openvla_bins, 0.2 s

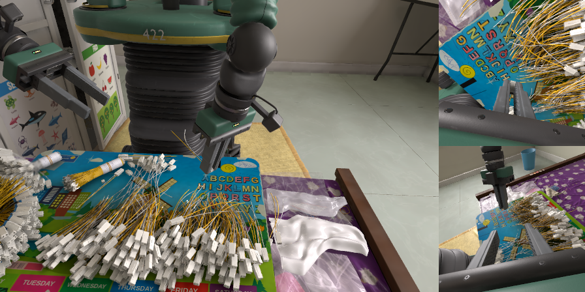R -248 -83 538, 80 59 13, -27 53 -80, 50. L -21 40 580, -27 72 65, -71 31 -64, 10. Camera 474, 2 -83 -55

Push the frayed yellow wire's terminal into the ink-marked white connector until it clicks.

128 128 128 128 128 128 117 137 131 131 120 153 137 0
